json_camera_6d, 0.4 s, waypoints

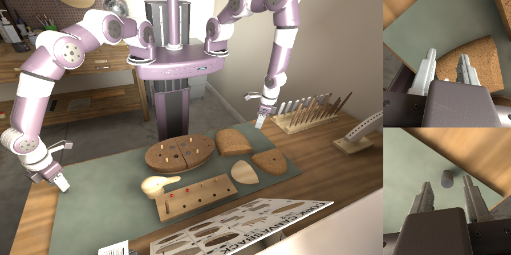R -474 203 627, -3 75 66, -92 -28 28, 44. L 322 -21 842, -4 75 66, -40 59 -70, 33. Base. Camera 644, 4 -76 -65
{"right": {"position": [-0.474, 0.203, 0.627], "rotation": [-0.394, 0.595, -0.701, -0.919, -0.282, 0.277], "gripper": 0.044}, "left": {"position": [0.322, -0.021, 0.842], "rotation": [0.915, 0.290, -0.281, -0.402, 0.589, -0.701], "gripper": 0.033}, "base": [0.000, 0.000, 0.000]}

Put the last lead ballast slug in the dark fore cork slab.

{"right": {"position": [-0.475, 0.217, 0.640], "rotation": [-0.394, 0.592, -0.703, -0.919, -0.282, 0.277], "gripper": 0.044}, "left": {"position": [0.322, -0.021, 0.842], "rotation": [0.915, 0.290, -0.280, -0.401, 0.589, -0.701], "gripper": 0.033}, "base": [0.000, 0.000, 0.000]}
